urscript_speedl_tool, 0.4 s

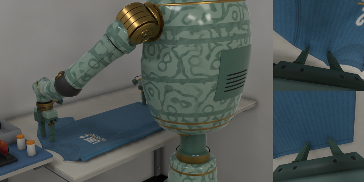R 54 591 1881, 0 100 1, -70 -1 72, 60. L -384 591 1457, 0 100 0, 70 0 -71, 59. Base. Camera 614, -1 27 96, 100 2 0

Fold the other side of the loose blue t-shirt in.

speedl(in_tool([0.000, 0.001, 0.004, 0.00, 0.00, 0.00]), a=5) # right
rq_move(115) # right
speedl(in_tool([-0.001, -0.001, 0.005, 0.00, 0.00, 0.00]), a=5) # left
rq_move(117) # left
set_base([0.000, 0.000, 0.000])
